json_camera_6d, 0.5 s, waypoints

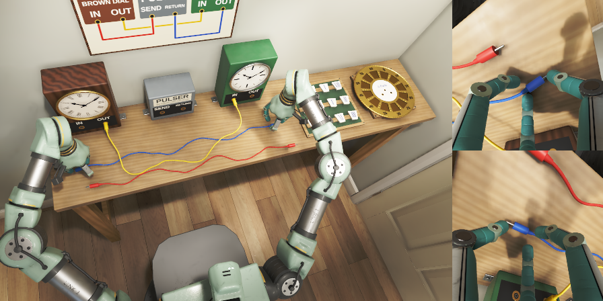R 177 -107 1157, -19 44 88, -93 20 -30, 38, tips 0 -39 147, 18 10 147, -18 11 147. L -463 53 995, -10 42 90, -94 25 -22, 38, tips 0 40 147, 18 -11 147, -18 -10 146. Base. Camera 995, 14 -43 -89
{"right": {"position": [0.177, -0.107, 1.157], "rotation": [0.305, 0.878, -0.369, -0.934, 0.200, -0.296], "gripper": 0.038, "thumb": [0.000, -0.039, 0.147], "index": [0.018, 0.010, 0.147], "middle": [-0.018, 0.011, 0.147]}, "left": {"position": [-0.463, 0.053, 0.995], "rotation": [0.317, 0.874, -0.369, -0.943, 0.249, -0.221], "gripper": 0.038, "thumb": [0.000, 0.040, 0.147], "index": [0.018, -0.011, 0.147], "middle": [-0.018, -0.010, 0.146]}, "base": [0.000, 0.000, 0.000]}

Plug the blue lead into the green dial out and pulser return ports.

{"right": {"position": [0.176, -0.107, 1.157], "rotation": [0.305, 0.877, -0.370, -0.934, 0.200, -0.296], "gripper": 0.038, "thumb": [0.000, -0.040, 0.147], "index": [0.018, 0.010, 0.147], "middle": [-0.018, 0.011, 0.147]}, "left": {"position": [-0.464, 0.055, 0.998], "rotation": [0.317, 0.874, -0.368, -0.943, 0.248, -0.223], "gripper": 0.034, "thumb": [0.000, 0.039, 0.147], "index": [0.014, -0.009, 0.147], "middle": [-0.014, -0.008, 0.147]}, "base": [0.000, 0.000, 0.000]}
